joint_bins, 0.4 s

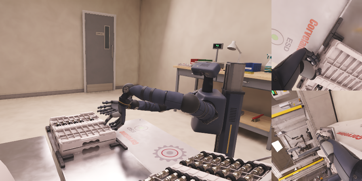R joints 71 -13 -61 56 -164 7 8, 659 289 851, 16 75 65, 74 34 -58, 29, tips 56 104 74, 27 141 100, 5 153 102, -18 145 97, -40 123 85. L joints -42 120 47 84 98 -76 -140, 599 493 762, 79 34 -51, 47 21 86, 21, tips 16 -30 123, 20 -68 125, 4 -64 125, -12 -61 122, -27 -63 110. Torso joints 300. Camera 260 1369 1158, 21 -95 -21, -97 -22 4

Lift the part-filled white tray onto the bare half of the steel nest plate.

128 128 128 128 128 128 128 75 128 128 128 128 128 128 128 128 128 128 128 128 128 128 128 128 128 128 128 128 128 128 16 128 128 128 128 128 128 128 128 128 128 128 128 128 128 128 128
